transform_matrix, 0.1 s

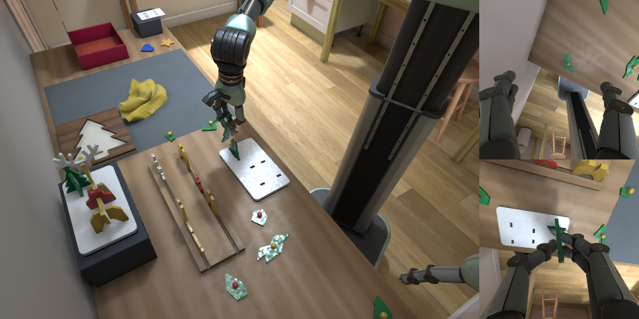R 273 -370 164, 0 -6 -100, -18 -98 6, 1, tips 0 -9 145, 12 8 146, -12 8 146. L 469 219 247, 0 0 -100, 0 -100 0, 126, tips 0 75 145, 12 -74 147, -12 -74 147. Base. Camera 778 23 762, -53 -37 -76, -58 81 0
right matrix: 0.984 -0.177 -0.003 0.273 -0.177 -0.983 -0.056 -0.370 0.007 0.056 -0.998 0.164; gripper: 0.001; thumb: 0.000 -0.009 0.145; index: 0.012 0.008 0.146; middle: -0.012 0.008 0.146
left matrix: 1.000 0.000 -0.002 0.469 0.000 -1.000 0.001 0.219 -0.002 -0.001 -1.000 0.247; gripper: 0.126; thumb: 0.000 0.075 0.145; index: 0.012 -0.074 0.147; middle: -0.012 -0.074 0.147
base: 0.000 0.000 0.000

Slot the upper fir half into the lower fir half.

right matrix: 0.949 -0.316 -0.019 0.261 -0.316 -0.947 -0.059 -0.367 0.000 0.062 -0.998 0.157; gripper: 0.000; thumb: 0.000 0.016 0.129; index: 0.012 -0.012 0.136; middle: -0.012 -0.012 0.136
left matrix: 1.000 0.000 -0.001 0.470 0.000 -1.000 0.000 0.219 -0.001 0.000 -1.000 0.247
